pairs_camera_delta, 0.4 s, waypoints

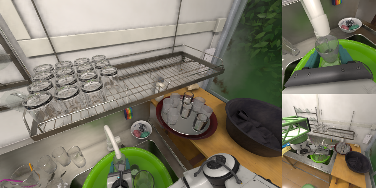R -101 338 586, -16 -14 98, 98 -12 15, 60. Base. Head -15 38. Camera 1014, 0 -79 -62

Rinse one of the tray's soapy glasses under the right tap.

position x=+0 y=-1 z=+0 rotation rx=+0.1 ry=+0.0 rz=+0.1 grip=-10 | base forward=+0 left=+0 turn_left=+0.0
